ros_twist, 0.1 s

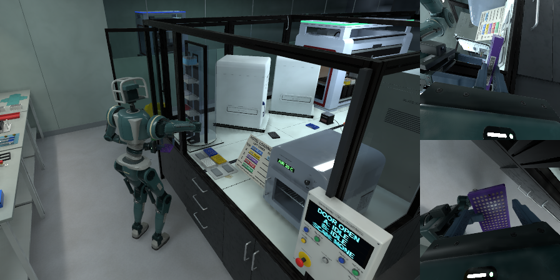R 305 -76 131, 0 1 -100, 31 -95 -1, 94. L 271 -51 97, 31 -95 1, 0 -1 -100, 13. Base. Camera -1261 -1384 1254, 77 43 -48, 49 -87 0

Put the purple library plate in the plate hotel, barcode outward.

right_twist: {linear: {x: -0.068, y: -0.123, z: -0.016}, angular: {x: -0.02, y: 0.03, z: -0.09}}
right_gripper: {position: 0.094}
left_twist: {linear: {x: 0.119, y: 0.079, z: 0.029}, angular: {x: -0.01, y: 0.00, z: 0.33}}
left_gripper: {position: 0.007}
cmd_vel: {linear: {x: 0.000, y: 0.000}, angular: {z: 0.00}}
